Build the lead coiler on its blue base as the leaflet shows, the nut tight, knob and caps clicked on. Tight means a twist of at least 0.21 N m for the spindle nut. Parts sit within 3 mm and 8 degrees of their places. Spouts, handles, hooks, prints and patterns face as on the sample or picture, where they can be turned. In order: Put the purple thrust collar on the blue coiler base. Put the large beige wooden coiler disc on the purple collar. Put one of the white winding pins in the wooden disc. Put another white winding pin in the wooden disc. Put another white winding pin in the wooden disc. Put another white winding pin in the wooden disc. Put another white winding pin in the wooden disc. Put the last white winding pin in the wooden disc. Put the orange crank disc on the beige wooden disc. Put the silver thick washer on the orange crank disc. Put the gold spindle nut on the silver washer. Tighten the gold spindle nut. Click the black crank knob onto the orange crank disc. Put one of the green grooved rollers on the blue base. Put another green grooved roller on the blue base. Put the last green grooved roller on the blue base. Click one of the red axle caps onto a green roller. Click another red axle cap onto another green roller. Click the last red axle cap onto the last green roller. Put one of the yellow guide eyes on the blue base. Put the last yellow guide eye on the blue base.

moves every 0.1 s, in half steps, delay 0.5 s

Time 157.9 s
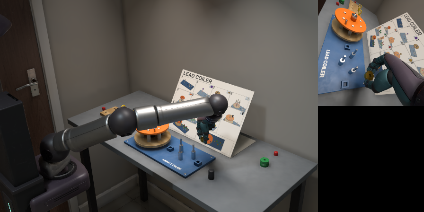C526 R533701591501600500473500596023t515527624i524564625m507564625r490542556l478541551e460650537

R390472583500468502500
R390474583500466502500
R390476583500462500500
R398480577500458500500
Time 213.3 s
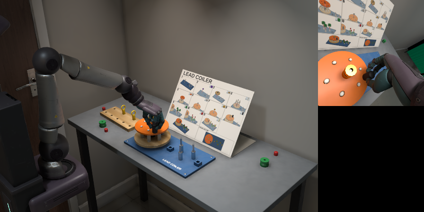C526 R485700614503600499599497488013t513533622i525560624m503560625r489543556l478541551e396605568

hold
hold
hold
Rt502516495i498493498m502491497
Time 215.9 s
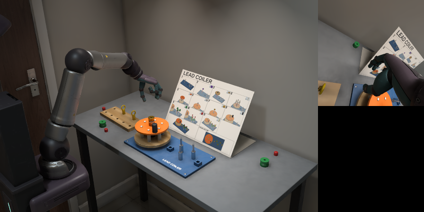C526 R483693680508599485589500546050t514514624i524579625m506579625r490540566l479539559e423617593

R610548558494458492500
R594574546496458493500
R574594534496458491500
R547594519498464491500
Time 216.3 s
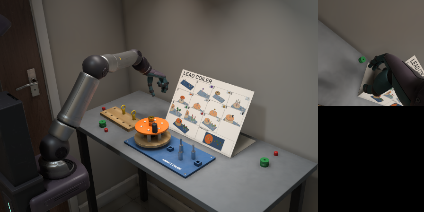C526 R497695697515597483575500566050t514514624i524579625m506579625r490540566l479539559e436630604

R525578508497472493500
R508548500499484496500
hold
hold
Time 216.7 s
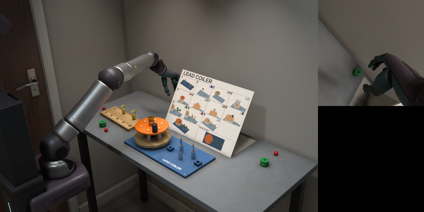C526 R512703706521596483560501580050t514514624i524579625m506579625r490540566l479539559e447647612

hold
hold
R500516498e509514498
R499534496t501505500i500495500m500495500
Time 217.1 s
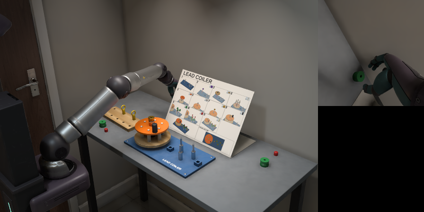C526 R517716708527595485547501588050t514514624i524579625m506579625r490540566l479539559e450652613

R499548496502498500500
R499546496t500505500i500495500m500495500
R499530498t500504500i500495500m500495500
R499514498t500504500i500495500m500495500
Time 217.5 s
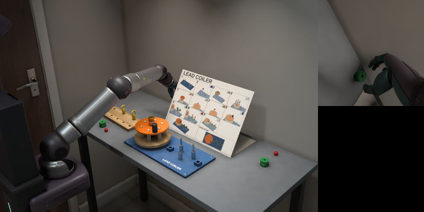C526 R517716708527595485546500589050t514514624i524579625m506579625r490540566l479539559e450653612

Rt500504500i500495500m500495500
Rt500504500i500495500m500495500
Rt500504500i500495500m500495500
Rt500501500i499500500m500499500
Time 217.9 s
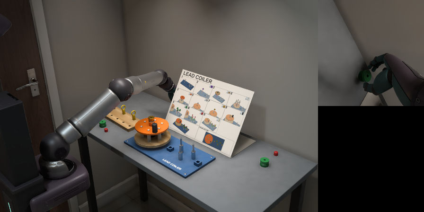C526 R517724708527595486546500589038t515520624i524572625m506572625r490540566l479539559e452655612

Rt500506499i499499499m500498499r500500499
Rt501512497i499496499m500496498r500500497l500501498
Rt501516496i500493498m500494497l501500497
Rt501514497m500493498r500500497
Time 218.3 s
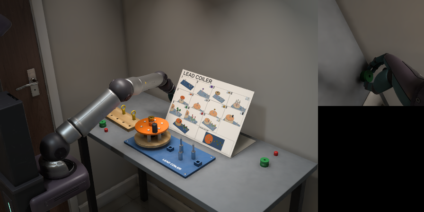C526 R517724708527595486546500589031t515522625i524568626m506568626r490540566l479539559e452655612

Rt501514497i499492498m500492497r500500497l501500497
Rm500492498
Rr499500497l500500498
Rr499500497l500500498
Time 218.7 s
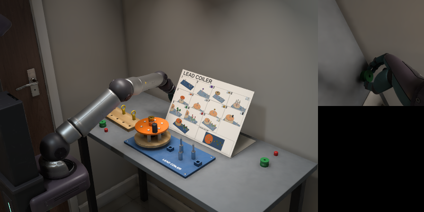C526 R517724708527595486546500589030t515524624i524568625m506568625r491540564l479539558e452655612

hold
Rr500501497l500501498
R499496498
hold
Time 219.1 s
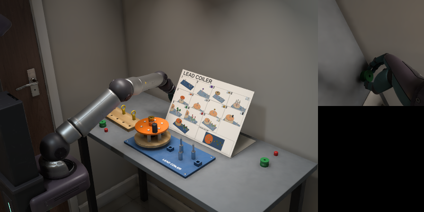C526 R517724708527595486546500589029t515524624i524568625m506568625r490540560l479539555e452655612

Rr500501499l500501499
hold
hold
R500482498500502500500r500501499l500501499
R499460498500504500500
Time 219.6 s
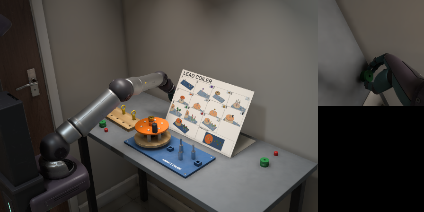C526 R517724708527595486546500589029t515524624i524568625m506568625r490541557l479540552e452655612

R495426497500514498500
R486400491500524498500
R467388482500534500500
R447386471500540500500
R424404458500544500500
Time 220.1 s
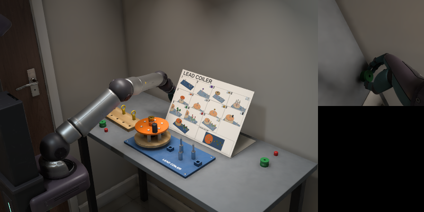C526 R517723708527595486546500589029t515524624i524568625m506568625r490542556l478541551e452654612

R406426447500544500500e431412478
R396454437498544500500e431416472
R395476430498544500500
R409490415498546500500
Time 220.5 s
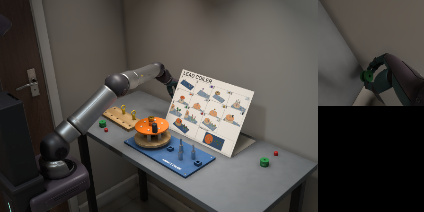C526 R513706705525595482560499580029t515524624i524568625m506568625r490542556l478542551e445645612

R426496403500546502500
R453496384500546502500
R477496371500544502500
R499498364498542501500
